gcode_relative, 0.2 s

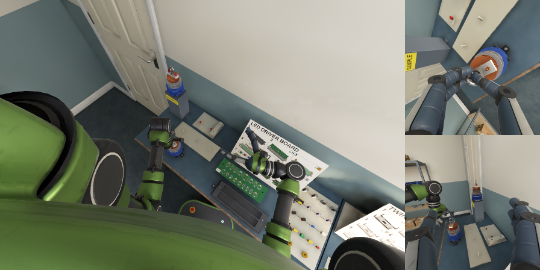R 418 -12 398, 53 85 0, 85 -53 0, 126, tips 0 -75 146, 12 74 147, -12 74 147. L 424 320 185, 48 13 -87, -83 -23 -50, 0, tips 0 5 144, 12 -8 145, -12 -11 146. Camera 92 22 1025, 43 15 -89, 33 -94 0

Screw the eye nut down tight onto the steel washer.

T2 G91 G1 X0.0 Y0.0 Z0.0 A-0.1 B0.0 C-3.3 S0.0
